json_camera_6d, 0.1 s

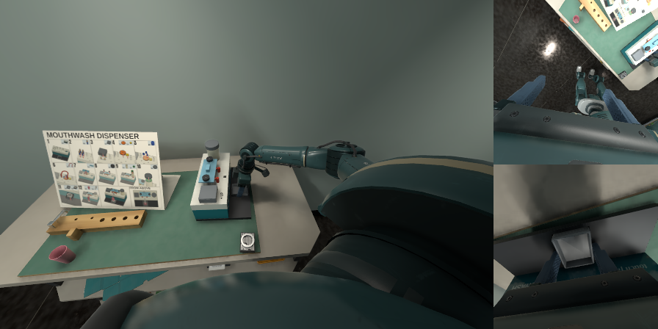R -32 107 741, -21 73 65, 4 67 -74, 60. L -436 -38 39, 0 74 67, 82 -38 43, 110. Base. Head -35 42. Camera 618, 0 -74 -67
{"right": {"position": [-0.032, 0.107, 0.741], "rotation": [0.977, 0.130, 0.171, 0.041, 0.670, -0.741], "gripper": 0.060}, "left": {"position": [-0.436, -0.038, 0.039], "rotation": [-0.574, -0.549, 0.608, 0.819, -0.384, 0.427], "gripper": 0.110}, "base": [0.000, 0.000, 0.000], "head": [-0.611, 0.733]}

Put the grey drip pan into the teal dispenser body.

{"right": {"position": [-0.032, 0.108, 0.741], "rotation": [0.976, 0.131, 0.173, 0.041, 0.671, -0.741], "gripper": 0.075}, "left": {"position": [-0.436, -0.038, 0.039], "rotation": [-0.574, -0.548, 0.608, 0.819, -0.383, 0.427], "gripper": 0.110}, "base": [0.000, 0.000, 0.000], "head": [-0.610, 0.732]}
